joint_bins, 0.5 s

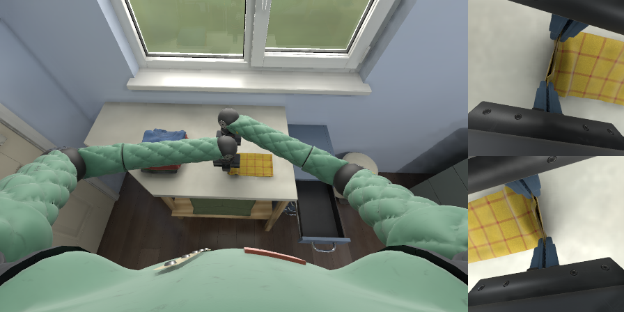R joints 38 19 -64 90 -133 95 63, 675 24 815, -11 1 -99, 8 100 0, 3. L joints 47 33 -87 108 42 -80 75, 581 30 813, 11 -1 -99, -7 -100 0, 2. Torso joints 892. Base. Head 0 57. Camera 135 3 1637, 53 0 -85, 0 -100 0

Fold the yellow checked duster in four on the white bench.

125 141 138 145 139 124 124 0 137 115 126 130 132 102 137 0 128 128 128 128 128 128
